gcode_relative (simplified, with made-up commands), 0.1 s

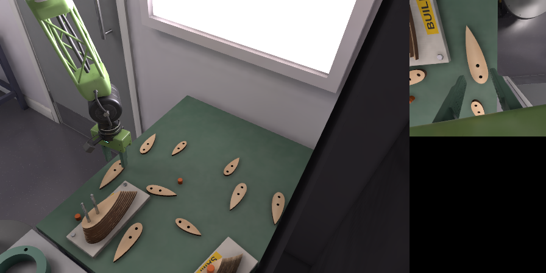R 636 62 37, -1 -2 -100, -87 50 0, 51. Camera 816 -636 827, 11 71 -70, 99 -11 4

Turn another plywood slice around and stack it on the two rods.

G91 G1 X0.4 Y1.7 Z-1.7
